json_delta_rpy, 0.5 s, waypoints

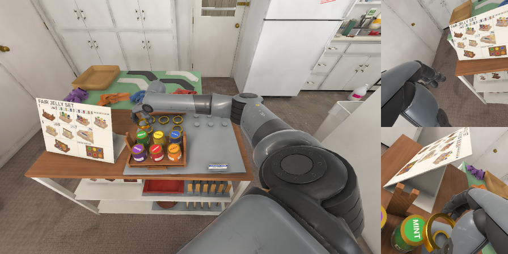R 690 -150 176, 0 -1 -100, 82 57 -1, 62, tips 16 7 124, 27 86 125, 6 86 124, -14 43 56. L 416 421 445, 0 0 -100, -100 0 0, 96, tips 17 13 122, 29 -106 123, 6 -107 125, -18 -107 121. Base. Head -35 46. Camera 116 -46 693, 57 -40 -72, -57 -82 0

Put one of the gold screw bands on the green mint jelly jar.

{"right": {"position": {"x": -11.6, "y": 30.2, "z": 3.3}, "rotation": {"roll": 0.0, "pitch": 0.2, "yaw": 4.2}, "grip": 0.49, "thumb": {"thumb_x": 2.2, "thumb_y": 16.0, "thumb_z": -1.0}, "index": {"index_x": -1.0, "index_y": -6.7, "index_z": 0.1}, "middle": {"middle_x": 0.0, "middle_y": -7.9, "middle_z": -1.0}, "ring": {"ring_x": 0.1, "ring_y": 0.1, "ring_z": -0.2}}, "left": {"position": {"x": 0.5, "y": 0.2, "z": -0.2}}, "base": {"forward": -0.9, "left": 0.0, "turn_left": 0.0}, "head": {"pan": 0.9, "tilt": -0.2}}
